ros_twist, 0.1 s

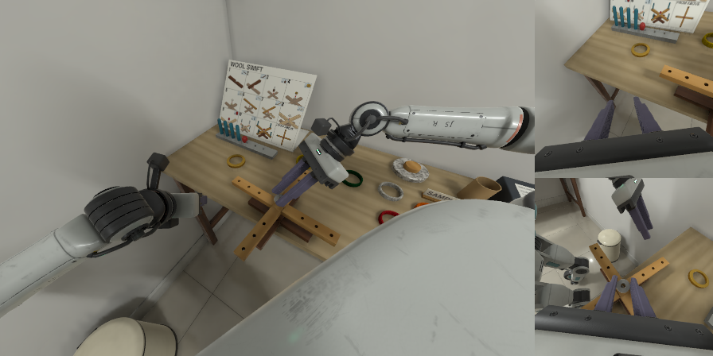R 364 -219 116, 20 61 -76, 95 -32 0, 30. L 504 -20 74, 56 -32 -77, -50 -87 0, 46. Base. Head -32 47. Camera 138 -42 489, 58 -36 -73, -52 -85 0

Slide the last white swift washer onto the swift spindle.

right_twist: {linear: {x: -0.001, y: 0.000, z: -0.045}, angular: {x: 0.00, y: 0.00, z: 0.00}}
right_gripper: {position: 0.026}
left_twist: {linear: {x: 0.000, y: 0.000, z: 0.000}, angular: {x: 0.00, y: 0.00, z: 0.00}}
left_gripper: {position: 0.046}
cmd_vel: {linear: {x: 0.000, y: 0.000}, angular: {z: 0.00}}
head: {pan: 0.00, tilt: 0.00}
